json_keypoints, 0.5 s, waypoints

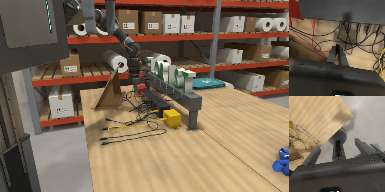R 379 -76 534, 0 0 -100, 0 -100 0, 110. L 258 718 127, -1 23 -97, 38 -90 -22, 11. Base. Camera 580 -557 530, -19 93 -32, 98 20 -1
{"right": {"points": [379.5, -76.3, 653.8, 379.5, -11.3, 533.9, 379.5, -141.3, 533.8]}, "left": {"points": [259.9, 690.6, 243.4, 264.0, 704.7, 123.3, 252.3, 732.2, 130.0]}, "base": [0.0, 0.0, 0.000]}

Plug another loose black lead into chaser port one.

{"right": {"points": [379.7, -76.4, 653.7, 379.8, -11.4, 533.7, 379.7, -141.4, 533.7]}, "left": {"points": [240.9, 768.0, 229.4, 255.9, 800.0, 114.3, 246.2, 816.7, 119.4]}}
